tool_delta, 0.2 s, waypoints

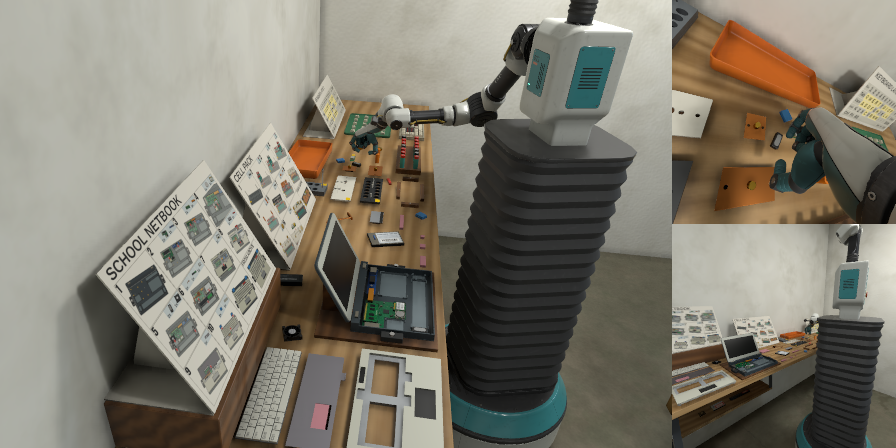R 135 752 1847, 5 100 -3, -85 6 53, 23, tips 16 21 106, 17 73 107, 7 44 74, -10 40 66, -21 39 60. Base. Camera 810, 2 50 87, 100 -3 0

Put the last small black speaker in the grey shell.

R494532516500500500501t500500500i499499500m500500500r500500500l500500500
